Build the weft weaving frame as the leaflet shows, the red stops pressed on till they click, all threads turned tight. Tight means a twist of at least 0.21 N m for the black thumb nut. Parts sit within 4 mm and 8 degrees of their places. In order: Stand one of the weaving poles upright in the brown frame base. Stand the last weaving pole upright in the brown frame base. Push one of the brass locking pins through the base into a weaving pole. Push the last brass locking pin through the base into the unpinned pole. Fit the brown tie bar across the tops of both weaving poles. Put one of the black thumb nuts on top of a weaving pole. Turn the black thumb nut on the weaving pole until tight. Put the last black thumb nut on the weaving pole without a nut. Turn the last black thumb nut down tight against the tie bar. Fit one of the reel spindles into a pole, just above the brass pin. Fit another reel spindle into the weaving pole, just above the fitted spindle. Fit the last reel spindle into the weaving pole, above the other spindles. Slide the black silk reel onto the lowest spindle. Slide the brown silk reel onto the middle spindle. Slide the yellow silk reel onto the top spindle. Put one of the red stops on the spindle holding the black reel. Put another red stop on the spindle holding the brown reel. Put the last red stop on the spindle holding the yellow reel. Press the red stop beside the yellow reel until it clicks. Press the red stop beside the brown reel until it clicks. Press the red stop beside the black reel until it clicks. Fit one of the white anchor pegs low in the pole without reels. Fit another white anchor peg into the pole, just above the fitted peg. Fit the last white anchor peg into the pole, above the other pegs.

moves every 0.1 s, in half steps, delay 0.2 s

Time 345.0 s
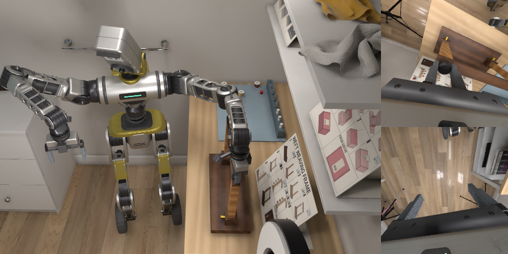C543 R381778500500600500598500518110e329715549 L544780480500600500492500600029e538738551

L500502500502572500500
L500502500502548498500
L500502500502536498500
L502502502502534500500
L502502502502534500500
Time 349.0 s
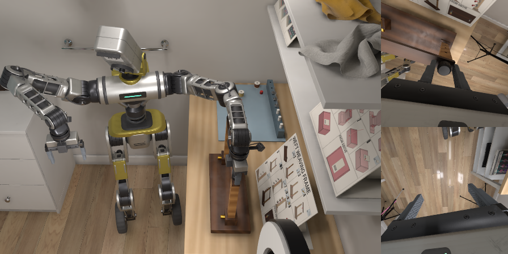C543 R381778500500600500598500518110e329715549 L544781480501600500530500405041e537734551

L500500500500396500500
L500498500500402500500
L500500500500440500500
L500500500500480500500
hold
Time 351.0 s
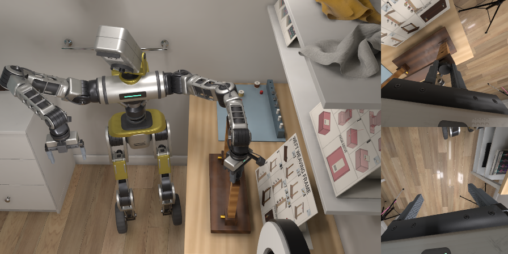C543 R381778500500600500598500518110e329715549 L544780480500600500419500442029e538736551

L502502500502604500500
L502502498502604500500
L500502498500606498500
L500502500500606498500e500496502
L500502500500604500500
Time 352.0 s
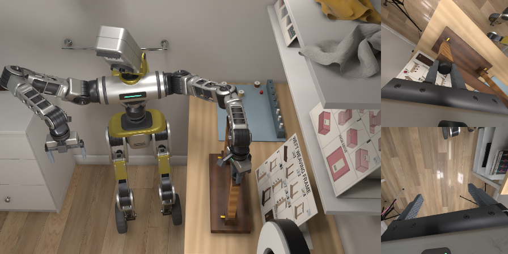C543 R381778500500600500598500518110e329715549 L544781480500600500480500598029e538738551

L500502500502604498500
L502502500502604500500
L502502500502604500500
L500502500502596498500
L500502502502560498500
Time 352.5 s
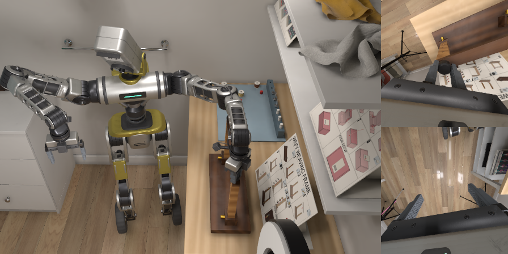C543 R381778500500600500598500518110e329715549 L544781480500600500572500570029e538739551

L502502502502522498500
L502502500
hold
hold
L502502500500456498511
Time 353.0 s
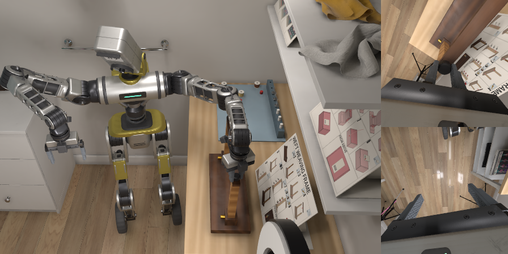C543 R381778500500600500598500518110e329715549 L544781480500600500592500539029e538740550

L502502500500410498500e498490502
L500502500500396498500
L498498500500396498500
L500498500500396500500
L500498500498396500500
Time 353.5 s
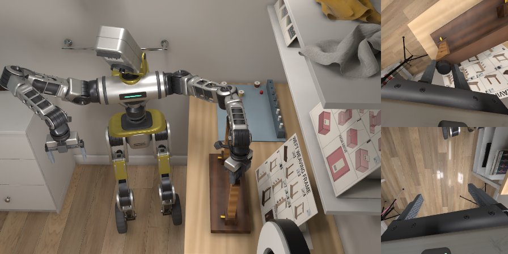C543 R381778500500600500598500518110e329715549 L544781480501600500552499585040e538738550

L500500500498396500500
L500500500500394500500
L500500500500394500500
L500500500500396500500
L500500500498396500500
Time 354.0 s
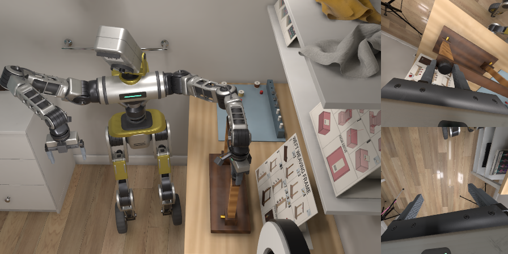C543 R381778500500600500598500518110e329715549 L544781480501600501456500590040e537738550

L500500500498396500500
L500500500500396500500e497492504
L500500500500396500500
L500500500498396500500
L500500500498396500500
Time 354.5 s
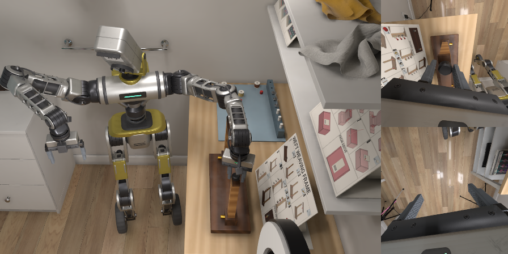C543 R381778500500600500598500518110e329715549 L544781480500600501402500521040e537737551

L500500500500396500500
L500500500500396500500
L500500500500396500500
L500500500500396500500
L500500500500396500500e496490501
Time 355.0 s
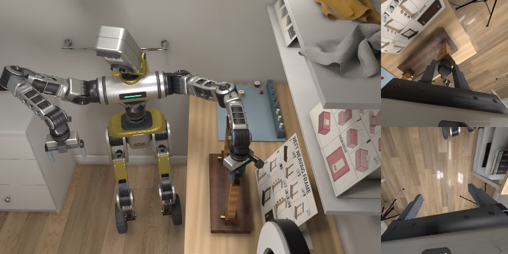C543 R381778500500600500598500518110e329715549 L544781480500600500436500423040e537736551

L500500500500396500500
L498498500500396500500
L500500500500394500500
L500500500500396498500
L500500500500396498500
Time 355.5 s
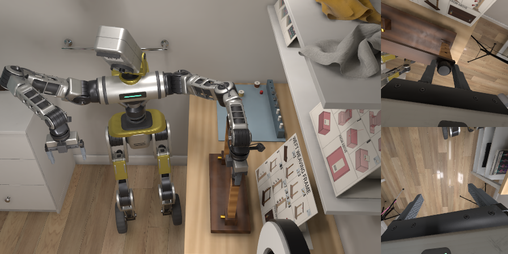C543 R381778500500600500598500518110e329715549 L544781480500600500530500405040e537734551

L500500500498396500500
L500500500498402500500
L500500500500440500500
L500500500500480500500
hold
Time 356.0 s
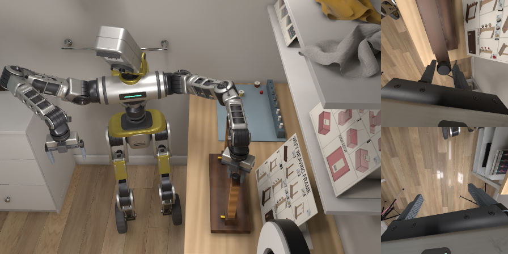C543 R381778500500600500598500518110e329715549 L544781480501600500595499467040e536733551

hold
hold
hold
L500500500500544500460
L500500500502588500500
L500500500502604500500
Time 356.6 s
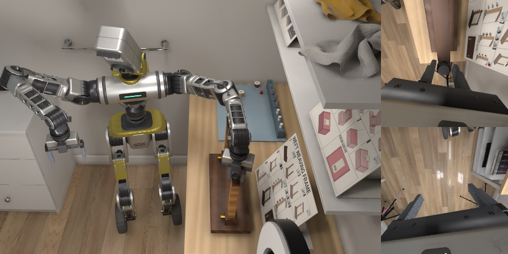C543 R381778500500600500598500518110e329715549 L544781480501600500594499466035e537733551

L500500500500604500500e502500500
L500500500502604500500
L500500500502604500500
L498502500502604500500
L500502500502606500500
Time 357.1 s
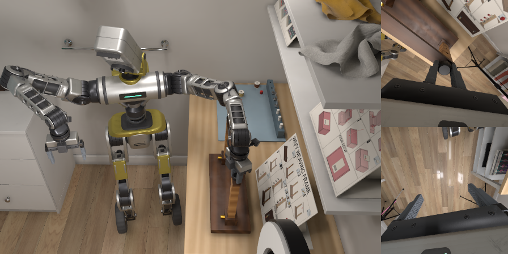C543 R381778500500600500598500518110e329715549 L544781480501600500525500403029e537735551

L500502500502606500500
L500500500502604500500
L500502500502604500500
L500502500502604500500
L500502500502604498500
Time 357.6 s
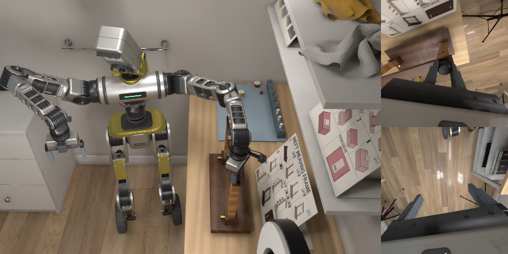C543 R381778500500600500598500518110e329715549 L544781480500600499439500421029e538736551

L502502500502604498500e496498497
L502502500502604498500
L502502500502604498500
L502502500502606498500
L500502500500606498500
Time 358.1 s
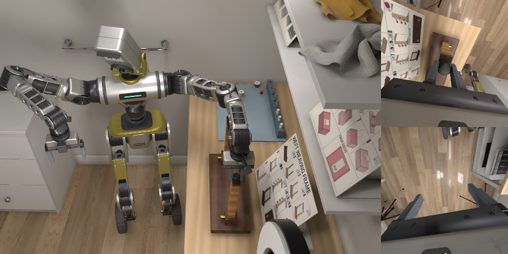C543 R381778500500600500598500518110e329715549 L544781480500600500400500508029e538737551

L500502500500604498500
L502502500500604498500
L502502500500604500500
L502502500502604500500
L502502498502604498500
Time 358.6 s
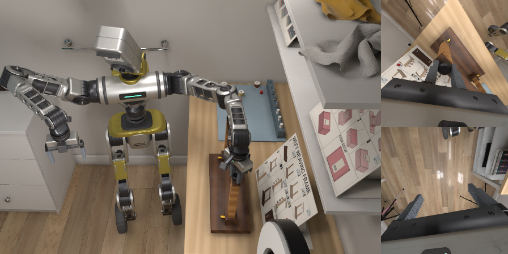C543 R381778500500600500598500518110e329715549 L544781480500600500453500588029e538738551

L500502500500604500500
L500502500502606500500e498498500
L500502500502606500500
L500502500502604500500
L500502500502596498500
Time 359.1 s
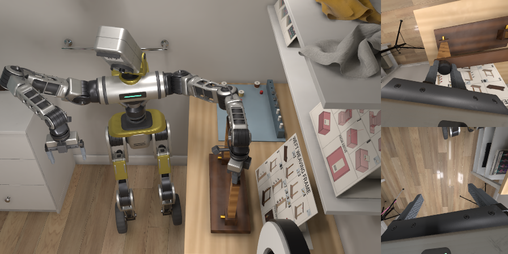C543 R381778500500600500598500518110e329715549 L544781480501600500548500588029e538739551

L500502500502560498500
L502502500502522498500
hold
hold
L500502500502454498512
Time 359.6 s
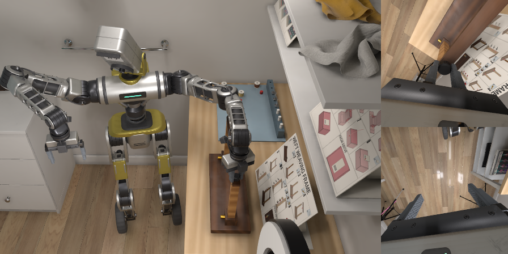C543 R381778500500600500598500518110e329715549 L544781480500600500592500539029e538739551

L500502500500410498500
L500500500500398498500
L500498500500396500500
L498498500500396500500
L500500500500396500500e498490502
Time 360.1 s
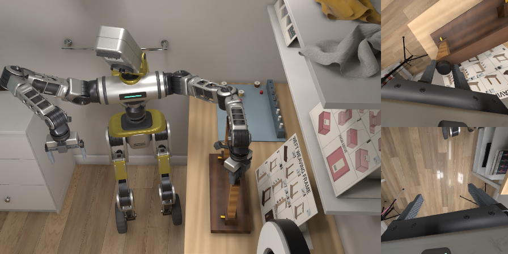C543 R381778500500600500598500518110e329715549 L544781480501600500552499586041e538739550

L500500500498396500500
L500498500498396500500
L500500500500396500500
L500500500500396500500
L500500500500396500500
